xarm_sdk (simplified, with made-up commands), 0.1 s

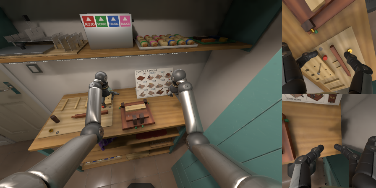R 698 -269 230, 33 -21 -92, 17 -94 28, 27, tips 0 -23 145, 23 101 130, 0 22 147, -23 101 131. L 685 263 164, 1 0 -100, -91 42 -1, 71, tips 0 51 145, 23 -103 129, 0 -37 139, -23 -103 129. Base. Head 0 41. Camera 141 0 726, 75 0 -66, 0 -100 0
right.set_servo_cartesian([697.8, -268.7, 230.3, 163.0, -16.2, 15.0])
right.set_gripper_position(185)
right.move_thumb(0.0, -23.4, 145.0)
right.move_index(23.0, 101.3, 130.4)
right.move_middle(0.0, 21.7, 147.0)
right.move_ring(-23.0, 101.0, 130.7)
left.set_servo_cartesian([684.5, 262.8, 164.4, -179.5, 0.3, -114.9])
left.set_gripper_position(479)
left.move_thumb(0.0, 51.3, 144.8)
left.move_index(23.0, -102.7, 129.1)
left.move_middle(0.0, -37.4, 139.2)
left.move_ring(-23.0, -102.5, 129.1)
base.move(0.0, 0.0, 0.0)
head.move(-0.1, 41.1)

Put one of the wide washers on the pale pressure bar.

right.set_servo_cartesian([697.6, -268.6, 230.5, 163.0, -16.2, 15.0])
right.set_gripper_position(183)
right.move_thumb(0.0, -23.6, 144.9)
right.move_index(23.0, 103.1, 128.6)
right.move_middle(0.0, 21.8, 146.9)
right.move_ring(-23.0, 103.5, 128.2)
left.set_servo_cartesian([684.1, 274.1, 157.2, -178.9, 0.0, -117.3])
left.set_gripper_position(365)
left.move_thumb(0.0, 42.3, 139.8)
left.move_index(23.0, -102.2, 129.5)
left.move_middle(0.0, -27.4, 130.2)
left.move_ring(-23.0, -103.1, 128.6)
base.move(0.1, 0.0, 0.0)
